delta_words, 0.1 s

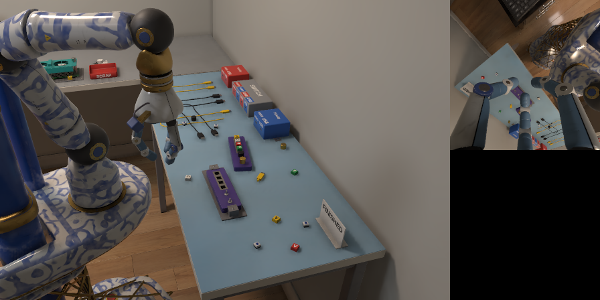R -122 468 689, 0 100 0, -66 0 76, 25, tips 0 -21 147, 18 10 147, -18 10 147. Base. Camera 806, 1 55 83, 100 -1 0

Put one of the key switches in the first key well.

R right 1 up 1 open 1t500500500i500501501m500501501 B500500500
